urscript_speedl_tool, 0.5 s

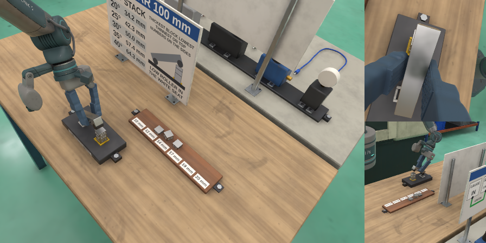R -200 654 496, 31 86 -41, -72 -7 -69, 24. Camera 742, 10 78 62, 99 -12 0

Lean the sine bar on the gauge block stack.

speedl(in_tool([-0.010, -0.003, 0.012, 0.02, 0.04, 0.03]), a=5)
rq_move(255)
